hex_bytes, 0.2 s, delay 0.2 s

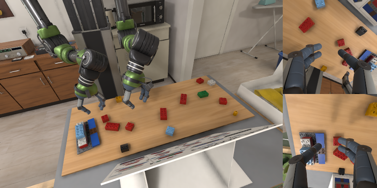R -262 456 455, -1 100 0, 87 0 50, 41, tips 0 -30 146, 12 29 147, -12 29 147. L -50 398 422, 1 100 1, -72 2 -69, 41, tips 0 30 145, 12 -29 146, -12 -29 146. Camera 547, -6 64 76, 100 9 0

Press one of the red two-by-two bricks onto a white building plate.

7E382A8467E87FA828AB080080080080080080080080080098160C8537EB80971BABE800800800800800800800800800
